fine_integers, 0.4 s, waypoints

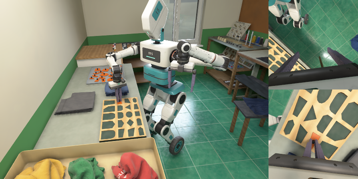R 494 -12 812, 0 0 -100, 98 -20 0, 13. L 320 430 1014, 0 0 -100, -35 94 0, 128. Base. Camera 1172 1007 1529, -56 -69 -46, -76 65 -4
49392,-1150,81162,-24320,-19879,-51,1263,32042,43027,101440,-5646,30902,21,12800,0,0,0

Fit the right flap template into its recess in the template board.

49387,-1143,81139,-24320,-19886,-63,2663,32040,43029,101441,-5645,30902,22,12800,-31,-4,0
